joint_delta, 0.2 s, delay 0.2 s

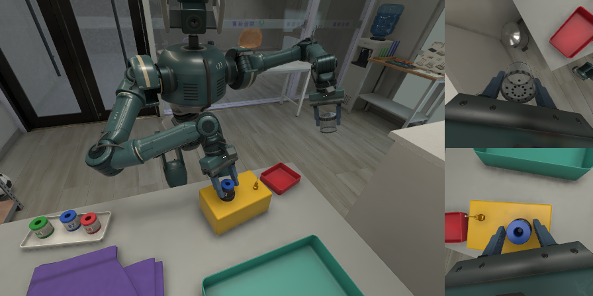R joints 62 35 -62 117 -128 94 52, 476 -100 131, 42 12 -90, 28 -96 0, 58. L joints 133 70 -122 116 -93 81 165, 454 351 237, 35 11 -93, -78 -51 -36, 59. Torso joints 365. Base. Camera 838 -356 615, -68 43 -60, 51 86 4

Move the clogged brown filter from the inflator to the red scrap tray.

R500500500500500500500472 L500500500500500500500488 B500500500
